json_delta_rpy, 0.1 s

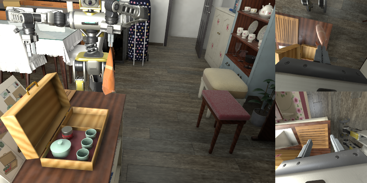R 354 -334 271, 10 0 -99, -99 0 -10, 61. L 499 161 392, -12 -4 -99, 16 99 -5, 2. Base. Camera 1645 204 726, -87 10 -48, 8 100 6

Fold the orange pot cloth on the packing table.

{"left": {"position": {"x": -0.5, "y": 1.9, "z": -0.3}, "rotation": {"roll": 1.0, "pitch": 0.0, "yaw": -5.9}, "grip": 0.00}}
